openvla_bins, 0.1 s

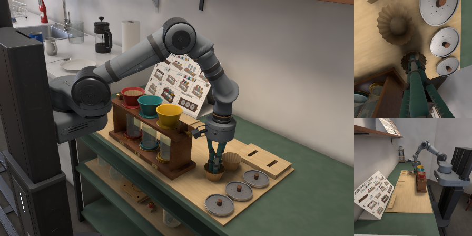R 134 181 1127, -6 89 45, 89 25 -37, 9. Base. Camera 1500, 5 -89 -46

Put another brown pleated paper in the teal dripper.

127 129 129 128 128 128 50 128 128 128
